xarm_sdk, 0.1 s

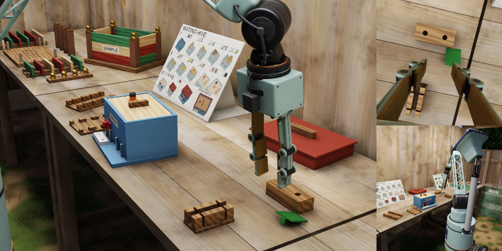R 204 -830 121, 12 -6 -99, -51 -86 -1, 62. Base. Camera -807 -1092 634, 84 39 -37, 42 -91 0
arm.set_servo_cartesian([203.8, -830.3, 120.6, -179.1, -7.6, -30.9])
arm.set_gripper_position(300)
base.move(0.0, 0.0, 0.0)

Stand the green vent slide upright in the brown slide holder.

arm.set_servo_cartesian([191.4, -867.0, 94.7, -180.4, -8.6, -30.1])
base.move(0.0, 0.1, 0.0)
